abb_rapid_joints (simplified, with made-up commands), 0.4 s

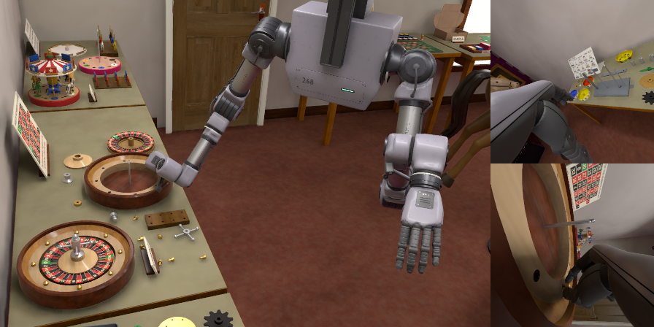R joints -22 27 61 -20 -89 90, 22 -626 64, -74 -11 -66, -6 -97 23, 1, tips 15 35 124, 21 58 126, 5 44 66, -12 42 58, -27 39 53. L joints 22 8 122 0 -98 0, 533 328 438, 15 13 -98, -99 -3 -16, 96, tips 15 12 123, 26 -105 124, 5 -106 125, -16 -106 122, -40 -102 103. Torso joints 658. Base. Camera 1405 288 1078, -80 -32 -50, -42 91 9
T_ROB_R: MoveAbsJ [-21.5,26.6,61.4,-19.8,-89.2,90.5], v10, fine, tool0;
T_ROB_R: g_MoveTo 1.1;
T_ROB_R: Set_thumb [15.4,34.6,124.3];
T_ROB_R: Set_index [21.4,57.8,125.7];
T_ROB_R: Set_middle [5.0,43.7,65.8];
T_ROB_R: Set_ring [-11.7,42.3,58.5];
T_ROB_R: Set_little [-27.5,39.2,53.0];
T_ROB_L: MoveAbsJ [21.9,8.2,122.0,0.3,-97.9,0.1], v10, fine, tool0;
T_ROB_L: g_MoveTo 96.0;
T_ROB_L: Set_thumb [15.0,12.0,123.1];
T_ROB_L: Set_index [25.9,-105.4,124.4];
T_ROB_L: Set_middle [5.0,-106.2,125.3];
T_ROB_L: Set_ring [-16.1,-106.3,121.7];
T_ROB_L: Set_little [-39.7,-102.0,103.2];
Set_torso [658.3];
Set_base [0.0,0.0,0.0];

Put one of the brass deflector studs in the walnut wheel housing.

T_ROB_R: MoveAbsJ [-21.6,26.6,61.5,-19.8,-89.2,90.5], v10, fine, tool0;
T_ROB_R: g_MoveTo 2.6;
T_ROB_R: Set_thumb [16.0,34.1,124.3];
T_ROB_R: Set_index [21.4,58.4,126.2];
T_ROB_R: Set_middle [5.0,44.2,65.5];
T_ROB_R: Set_ring [-11.7,42.2,58.1];
T_ROB_R: Set_little [-27.7,39.6,52.5];
Set_base [-0.1,-0.1,0.0];
